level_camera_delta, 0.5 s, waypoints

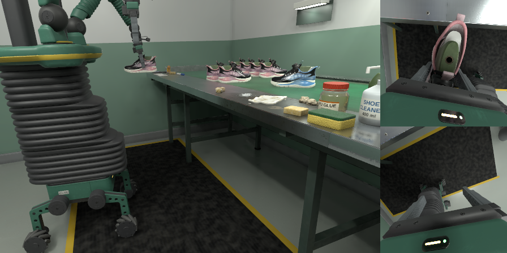R -237 -56 1128, 0 100 0, 21 0 -98, 110. L -346 89 1819, 14 99 3, 19 0 -98, 69. Base. Camera 989, -1 30 95, 100 4 0

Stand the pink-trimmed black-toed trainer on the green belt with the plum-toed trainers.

R500478499 L500476499500500500490 B500500500
